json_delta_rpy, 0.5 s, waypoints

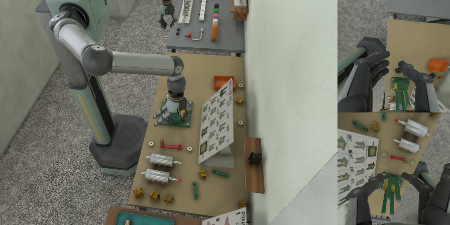R 550 -385 323, 0 0 -100, -94 -33 1, 41, tips 0 -33 145, 23 103 128, 0 25 146, -23 103 129. L 391 367 324, 0 -1 -100, 100 0 0, 20, tips 0 20 145, 23 -18 147, 0 -18 147, -23 -18 147. Base. Camera 661 -1095 1277, -13 61 -78, 99 15 -5

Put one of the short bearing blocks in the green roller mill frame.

{"right": {"position": {"x": 14.2, "y": -15.0, "z": 9.9}, "rotation": {"roll": -0.1, "pitch": 0.0, "yaw": 6.6}, "grip": 0.30, "thumb": {"thumb_x": 0.0, "thumb_y": 4.1, "thumb_z": -0.5}, "index": {"index_x": 0.0, "index_y": -0.7, "index_z": -0.1}, "middle": {"middle_x": 0.0, "middle_y": 1.6, "middle_z": 0.1}, "ring": {"ring_x": 0.0, "ring_y": 0.1, "ring_z": -0.7}}, "left": {"position": {"x": -0.2, "y": 0.0, "z": 0.0}, "rotation": {"roll": 0.2, "pitch": -0.6, "yaw": 0.0}, "grip": 0.17, "thumb": {"thumb_x": 0.0, "thumb_y": 0.1, "thumb_z": 0.0}, "index": {"index_x": 0.0, "index_y": -0.1, "index_z": 0.0}, "middle": {"middle_x": 0.0, "middle_y": -0.1, "middle_z": -0.1}, "ring": {"ring_x": 0.0, "ring_y": 0.6, "ring_z": 0.0}}, "base": {"forward": -0.4, "left": 0.2, "turn_left": 0.0}}
